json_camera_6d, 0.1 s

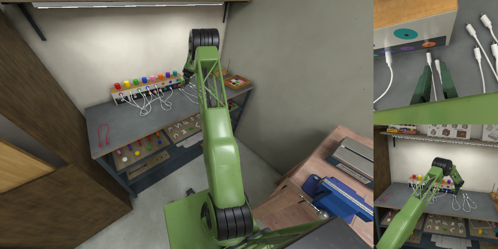R -40 -371 1232, -27 35 90, 83 -39 40, 20. Base. Camera 648, 0 -71 -71
{"arm": {"position": [-0.040, -0.371, 1.232], "rotation": [-0.492, -0.850, 0.187, 0.829, -0.391, 0.401], "gripper": 0.020}, "base": [0.000, 0.000, 0.000]}

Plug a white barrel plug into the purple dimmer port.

{"arm": {"position": [-0.037, -0.370, 1.241], "rotation": [-0.491, -0.851, 0.187, 0.830, -0.392, 0.397], "gripper": 0.020}, "base": [0.000, 0.000, 0.000]}
